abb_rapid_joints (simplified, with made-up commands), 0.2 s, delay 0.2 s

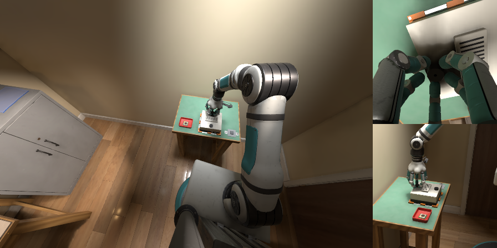R joints -20 41 97 0 42 -97, 589 195 85, 0 0 -100, -46 89 0, 31, tips 0 -24 146, 23 -7 147, 14 19 146, -14 19 146, -23 -8 146. Torso joints 704. Camera 7 209 834, 48 16 -86, 31 -95 0
MoveAbsJ [-20.1,41.2,96.7,0.2,42.0,-97.4], v10, fine, tool0;
g_MoveTo 31.4;
Set_thumb [0.0,-23.7,146.4];
Set_index [22.5,-7.1,146.9];
Set_middle [13.9,18.8,146.5];
Set_ring [-14.0,19.4,146.3];
Set_little [-22.8,-7.7,146.4];
Set_torso [704.3];

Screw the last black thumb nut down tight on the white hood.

MoveAbsJ [-20.1,41.0,97.0,0.1,41.8,-146.2], v10, fine, tool0;
g_MoveTo 31.7;
Set_thumb [0.0,-23.6,146.0];
Set_index [21.5,-7.1,146.9];
Set_middle [14.1,19.2,146.6];
Set_ring [-13.7,18.8,146.1];
Set_little [-22.2,-7.4,146.0];
